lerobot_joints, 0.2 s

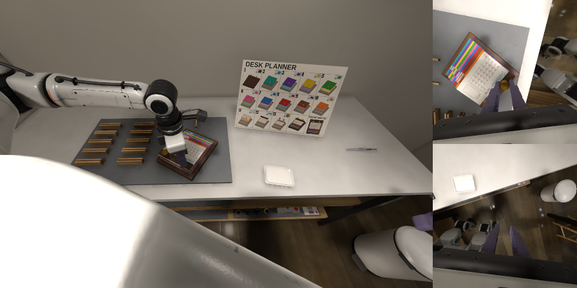R joints 119 74 -104 124 -76 97 -130, 350 -320 1031, 0 0 -100, 0 -100 0, 30. L joints 84 65 -95 128 81 -84 -163, 350 257 889, 0 1 -100, -72 -69 -1, 25. Torso joints 379. Base. Head 24 52. Camera 139 31 1342, 57 25 -78, 41 -91 0
{"right_j1.pos": 118.6, "right_j2.pos": 74.1, "right_j3.pos": -104.0, "right_j4.pos": 124.1, "right_j5.pos": -76.1, "right_j6.pos": 96.9, "right_j7.pos": -130.2, "right_grip.pos": 23, "left_j1.pos": 83.6, "left_j2.pos": 64.8, "left_j3.pos": -94.8, "left_j4.pos": 127.6, "left_j5.pos": 81.1, "left_j6.pos": -83.6, "left_j7.pos": -163.0, "left_grip.pos": 20, "t1.pos": 379.1, "forward.pos": 0.0, "left.pos": 0.0, "turn_left.pos": 0.0, "pan.pos": 24.1, "tilt.pos": 51.6}

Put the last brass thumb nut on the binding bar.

{"right_j1.pos": 118.6, "right_j2.pos": 74.2, "right_j3.pos": -104.0, "right_j4.pos": 124.1, "right_j5.pos": -76.1, "right_j6.pos": 96.9, "right_j7.pos": -130.2, "right_grip.pos": 23, "left_j1.pos": 83.5, "left_j2.pos": 64.8, "left_j3.pos": -94.9, "left_j4.pos": 127.6, "left_j5.pos": 81.0, "left_j6.pos": -83.5, "left_j7.pos": -162.8, "left_grip.pos": 31, "t1.pos": 378.9, "forward.pos": -0.1, "left.pos": 0.0, "turn_left.pos": 0.0, "pan.pos": 24.1, "tilt.pos": 51.5}
